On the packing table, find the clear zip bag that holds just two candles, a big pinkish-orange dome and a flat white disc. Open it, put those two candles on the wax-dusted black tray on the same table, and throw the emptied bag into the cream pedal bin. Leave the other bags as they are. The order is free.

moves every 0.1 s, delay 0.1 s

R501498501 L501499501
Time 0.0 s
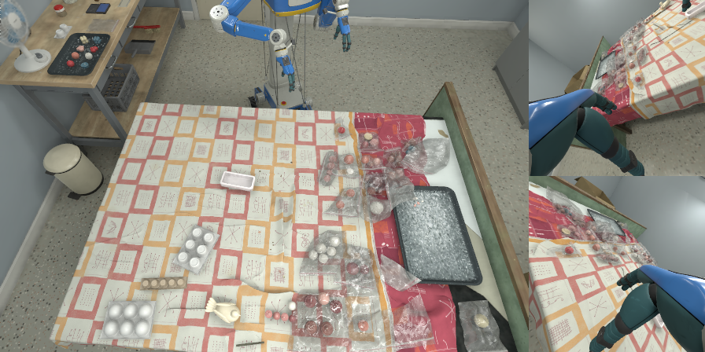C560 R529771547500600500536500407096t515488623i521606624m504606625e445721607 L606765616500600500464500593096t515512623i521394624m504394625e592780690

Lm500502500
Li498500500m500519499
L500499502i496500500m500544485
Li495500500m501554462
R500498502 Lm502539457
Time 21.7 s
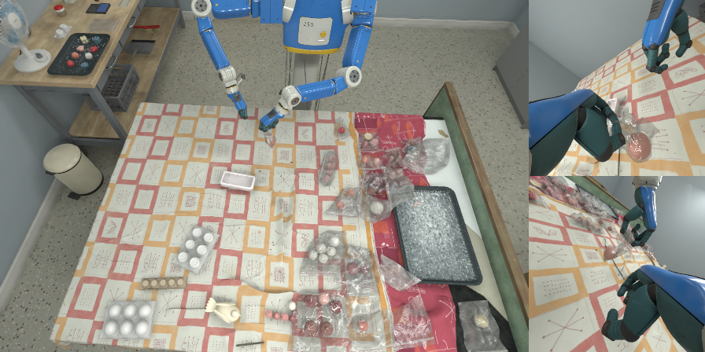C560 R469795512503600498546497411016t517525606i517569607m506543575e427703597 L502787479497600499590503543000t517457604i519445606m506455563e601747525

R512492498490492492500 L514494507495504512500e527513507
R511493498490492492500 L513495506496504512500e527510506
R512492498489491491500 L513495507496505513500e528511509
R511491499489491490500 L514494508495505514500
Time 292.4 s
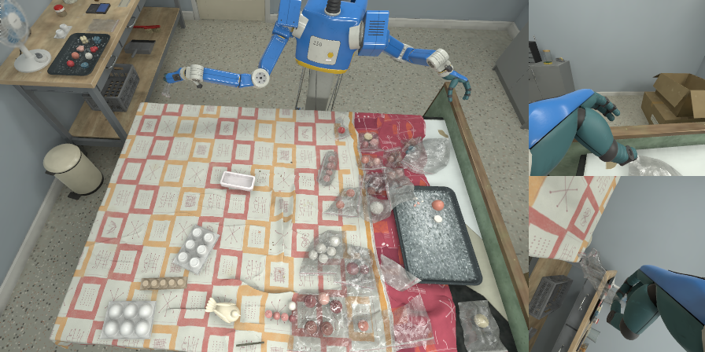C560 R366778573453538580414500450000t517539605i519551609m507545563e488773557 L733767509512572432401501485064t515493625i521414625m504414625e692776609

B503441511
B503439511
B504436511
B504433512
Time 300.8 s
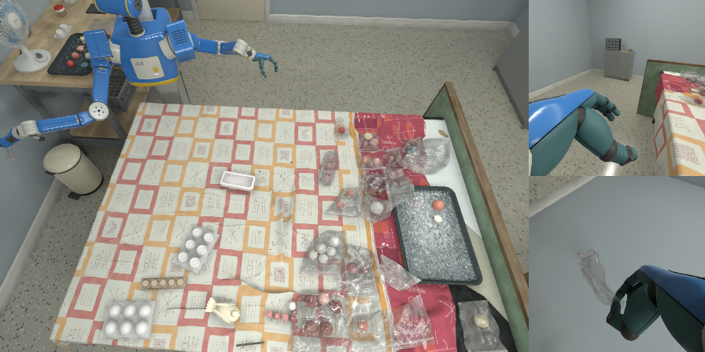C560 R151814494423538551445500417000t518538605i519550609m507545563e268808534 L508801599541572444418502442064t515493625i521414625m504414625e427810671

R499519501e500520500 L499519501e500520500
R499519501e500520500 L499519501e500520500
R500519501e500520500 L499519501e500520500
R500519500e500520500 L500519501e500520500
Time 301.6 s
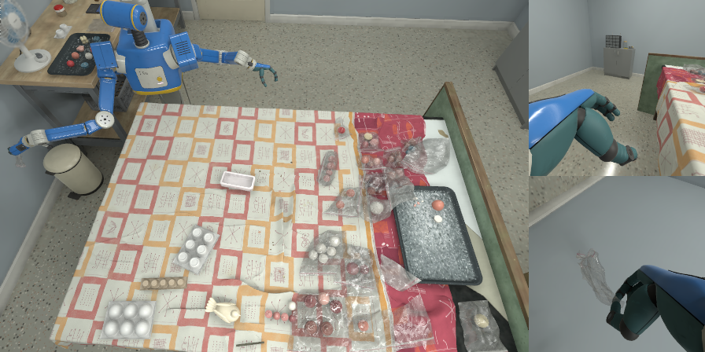C560 R151831494423538551445500417000t518538605i519550609m507545563e268825534 L508819599541572444418502442064t515493625i521414625m504414625e427828671

R500520501e500521500 L500519500e501521500
R500520501e500521500 L500520500e500521500
R500520501e500521500 L499521501e500521500
R500519500e500521500 L499519501e500521500
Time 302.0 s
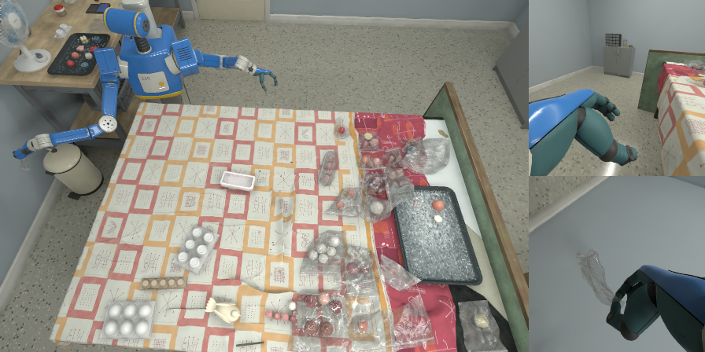C560 R151841494423538551445500417000t518538605i519550609m507545563e268836534 L508829599541572444418502442064t515493625i521414625m504414625e427839671

R499520500e500521500 L499520501e500521500
R499519501e500520500 L500519501e501521500
R500520501e500521500 L500520501e501521500
R500520501e500521500 L500519500e501521500
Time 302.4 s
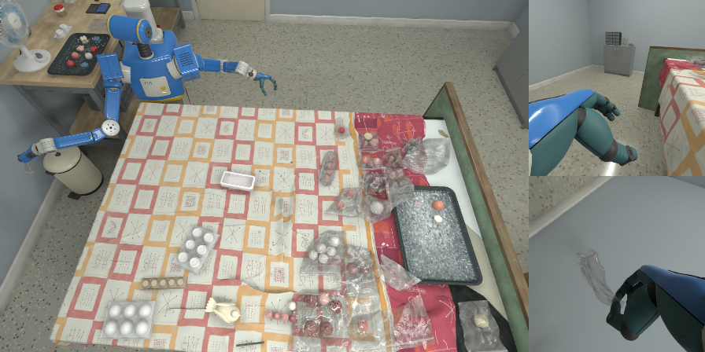C560 R151850494423538551445500417000t518538605i519550609m507545563e268845534 L508838599541572444418502442064t515493625i521414625m504414625e427848671

R500521500e500521500 L500520500e500521500
R499520500e500521500 L500519501e500521500
R500520501e500521500 L499520501e500522500
R500520501e500522500 L499520501e500522500
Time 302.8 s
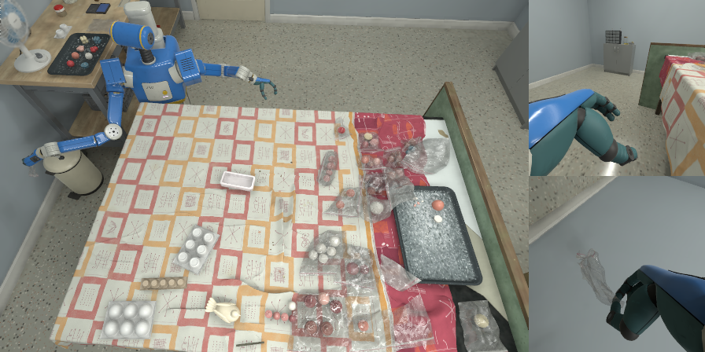C560 R151858494423538551445500417000t518538605i519550609m507545563e268851534 L508845599541572444418502442064t515493625i521414625m504414625e427854671

R500521501e500522500 L500521500e500522500
R499521501e499522500 L500521501e500521500
R499519501e500521500 L500519501e501521500
R500519500e500521500 L499519501e501521500
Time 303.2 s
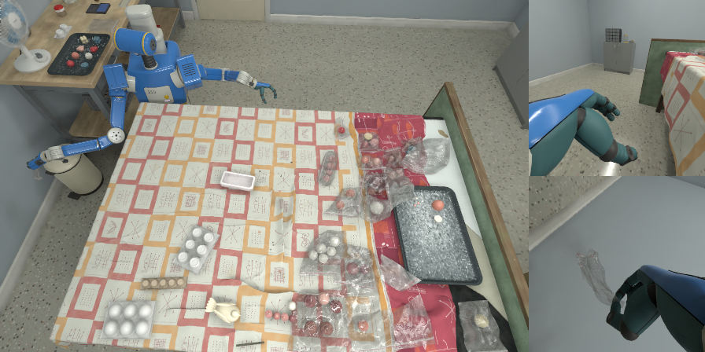C560 R151867494423538551445500417000t518538605i519550609m507545563e268861534 L508855599541572444418502442064t515493625i521414625m504414625e427864671

R500519500e500520499 L500518500e501521500
R500517500e500519499 L500516500e502519500
R500513501e500517498 L500513501e503517500
R500509501e500513499 L499510501e502513500
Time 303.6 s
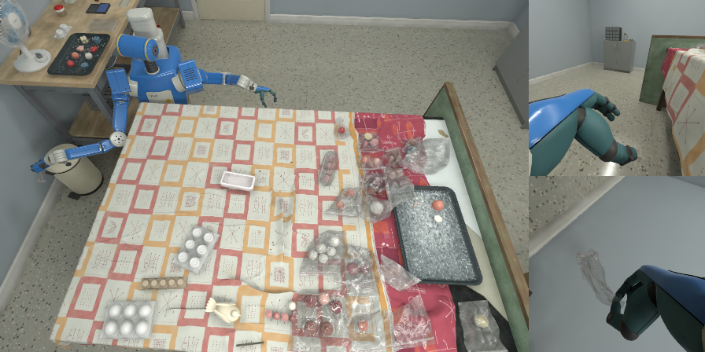C560 R151876494423538551445500417000t518538605i519550609m507545563e269871533 L508863599541572444418502442064t515493625i521414625m504414625e428874671

R500506501e500508499 L499507501e501508500
R499503500
hold
hold
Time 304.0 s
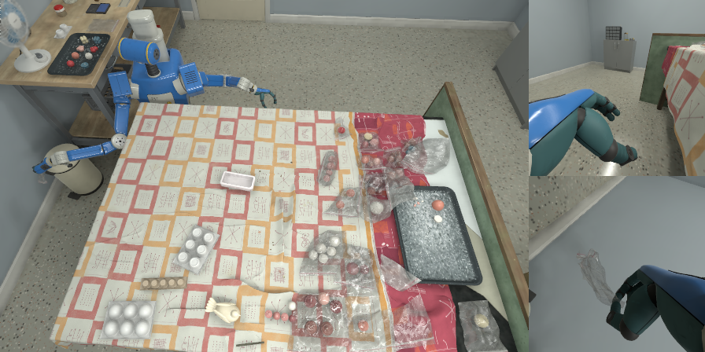C560 R151878494423538551445500417000t518538605i519550609m507545563e268873533 L508866599541572444418502442064t515493625i521414625m504414625e428876671

hold
R500500501 L500500500
R500503501e500504500 L500503500e500505499
R500509501e500510500 L500509501e500511500
R500516500e500517500 L500516501e500517500
